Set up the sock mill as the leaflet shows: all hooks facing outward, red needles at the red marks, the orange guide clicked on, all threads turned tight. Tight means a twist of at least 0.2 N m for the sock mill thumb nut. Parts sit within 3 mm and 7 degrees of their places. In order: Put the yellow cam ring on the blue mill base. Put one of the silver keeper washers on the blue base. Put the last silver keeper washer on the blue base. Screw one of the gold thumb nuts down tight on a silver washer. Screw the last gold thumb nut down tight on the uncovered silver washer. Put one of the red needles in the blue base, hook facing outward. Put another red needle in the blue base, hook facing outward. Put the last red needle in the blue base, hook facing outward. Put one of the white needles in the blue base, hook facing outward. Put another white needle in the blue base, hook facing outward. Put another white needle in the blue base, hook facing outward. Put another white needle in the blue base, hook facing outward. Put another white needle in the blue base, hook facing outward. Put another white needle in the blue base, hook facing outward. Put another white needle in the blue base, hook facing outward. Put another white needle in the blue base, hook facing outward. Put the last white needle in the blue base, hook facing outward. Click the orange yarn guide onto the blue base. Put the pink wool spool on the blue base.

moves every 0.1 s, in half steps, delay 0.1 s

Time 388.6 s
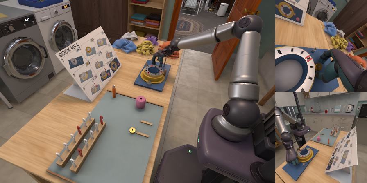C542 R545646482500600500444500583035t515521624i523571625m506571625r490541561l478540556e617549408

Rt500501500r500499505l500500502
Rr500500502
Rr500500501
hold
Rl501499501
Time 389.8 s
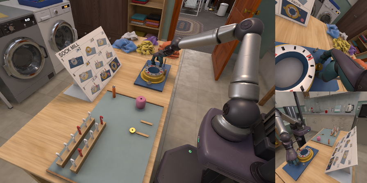C542 R545646481501600500432501574034t515522624i523571625m507571625r490540566l479539559e626556412

R499496497499456502500
R501496498501456503500
R501498498501454503500
R501498496502454501500e532576524
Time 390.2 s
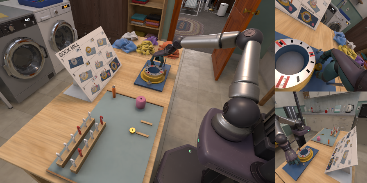C542 R544646481500600500415500553034t515522624i523571625m507571625r490540566l479539559e635568416

R501498496500454500500
R501498496500456500500
R499498497500456500500
R498498496500456500500
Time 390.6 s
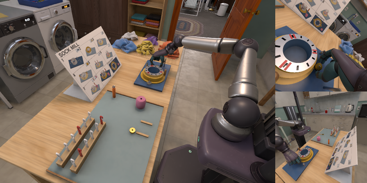C542 R545646481500600500404500528034t515522624i523571625m507571625r490540566l479539559e637579420

R499498497500456500500
R499500497499464502500
hold
hold
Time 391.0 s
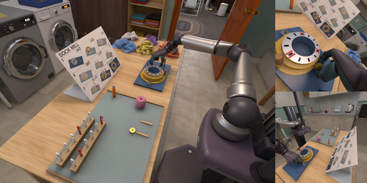C542 R544646481500600500400500504034t515522624i523571625m507571625r490540566l479539559e635586422

R501496498
hold
hold
R501498498t500505500i500497500m500496500
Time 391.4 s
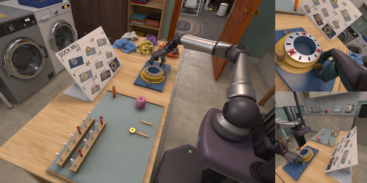C542 R544646481499600500400500503034t515522624i523571625m507571625r490540566l479539559e635586422

hold
Ri500497500m500496500
Rt500499500i500497500m500496500
Ri500497501m500496501
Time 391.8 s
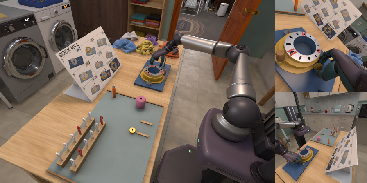C542 R544646481500600499400500503027t515525624i523568625m507566625r490540566l479539559e635586422

Ri500497500m500496500
Ri500496500m500495500
Ri500495500m500494500
Rm500498500
